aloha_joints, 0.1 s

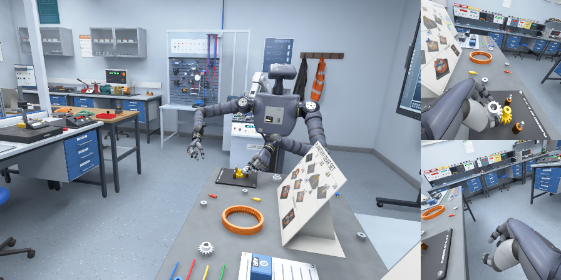R joints 31 74 -46 105 54 -22 85, 583 -331 55, 36 68 -64, 89 -46 0, 12, tips 15 28 124, 15 66 126, 6 44 74, -10 41 66, -21 39 59. L joints 47 19 -53 97 18 -63 95, 635 -28 68, 25 -66 -71, -94 -34 -1, 20, tips 15 -23 124, 15 -71 126, 6 -45 64, -10 -42 57, -22 -41 52. Torso joints 660. Base. Camera 1823 246 562, -89 -37 -28, -39 92 3
[0.819, 0.325, -0.927, 1.684, 0.314, -1.093, 1.658, 0.20, 0.015, -0.023, 0.124, 0.015, -0.071, 0.126, 0.006, -0.045, 0.064, -0.010, -0.042, 0.057, -0.022, -0.041, 0.052, 0.536, 1.299, -0.806, 1.827, 0.939, -0.382, 1.488, 0.13, 0.015, 0.028, 0.124, 0.015, 0.066, 0.126, 0.006, 0.044, 0.074, -0.010, 0.041, 0.066, -0.021, 0.039, 0.059, 0.660, 0.000, 0.000, 0.000]

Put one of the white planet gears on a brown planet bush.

[0.809, 0.326, -0.928, 1.682, 0.306, -1.083, 1.659, 0.02, 0.016, -0.033, 0.123, 0.016, -0.061, 0.124, 0.007, -0.045, 0.063, -0.010, -0.043, 0.057, -0.022, -0.041, 0.052, 0.537, 1.299, -0.806, 1.826, 0.940, -0.382, 1.487, 0.13, 0.015, 0.028, 0.124, 0.015, 0.066, 0.126, 0.006, 0.043, 0.073, -0.010, 0.041, 0.066, -0.021, 0.039, 0.059, 0.660, 0.000, 0.000, 0.000]
